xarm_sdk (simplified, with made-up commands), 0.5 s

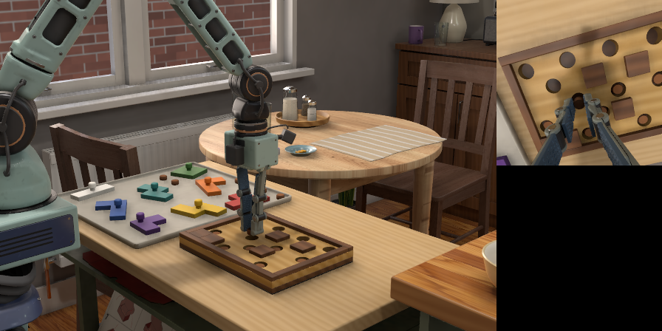R 439 -166 58, -1 -1 -100, 0 -100 1, 19. Base. Camera -434 -1195 578, 62 73 -29, 76 -65 -1
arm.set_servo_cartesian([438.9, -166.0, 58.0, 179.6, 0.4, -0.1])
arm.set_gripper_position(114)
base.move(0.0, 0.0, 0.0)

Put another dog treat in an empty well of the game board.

arm.set_servo_cartesian([438.7, -164.8, 46.8, 179.5, 0.3, -0.2])
arm.set_gripper_position(206)
base.move(-0.1, -0.1, 0.0)
